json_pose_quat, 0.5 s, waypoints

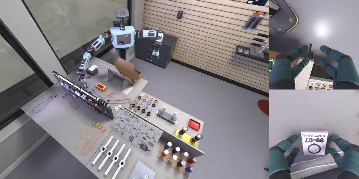R 493 -619 797, 2 -14 -99, 98 19 0, 76, tips 19 -46 131, 19 47 131, -19 46 131, -19 -47 132. L 451 338 1001, 0 0 -100, 57 82 0, 26, tips 18 21 130, 19 -21 131, -19 -21 131, -19 21 131. Base. Camera 1572 -275 1930, -59 19 -79, 27 96 3
{"right": {"position": [0.493, -0.619, 0.797], "rotation": [0.052, 0.635, 0.769, -0.045], "gripper": 0.076, "thumb": [0.019, -0.046, 0.131], "index": [0.019, 0.047, 0.131], "middle": [-0.019, 0.046, 0.131], "ring": [-0.019, -0.047, 0.132]}, "left": {"position": [0.451, 0.338, 1.001], "rotation": [0.000, -0.297, -0.955, 0.001], "gripper": 0.026, "thumb": [0.018, 0.021, 0.130], "index": [0.019, -0.021, 0.131], "middle": [-0.019, -0.021, 0.131], "ring": [-0.019, 0.021, 0.131]}, "base": [0.000, 0.000, 0.000]}

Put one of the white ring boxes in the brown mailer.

{"right": {"position": [0.494, -0.618, 0.797], "gripper": 0.055, "thumb": [0.019, -0.035, 0.131], "index": [0.019, 0.035, 0.131], "middle": [-0.019, 0.033, 0.131], "ring": [-0.019, -0.037, 0.131]}, "left": {"index": [0.019, -0.022, 0.131], "ring": [-0.019, 0.022, 0.131]}}
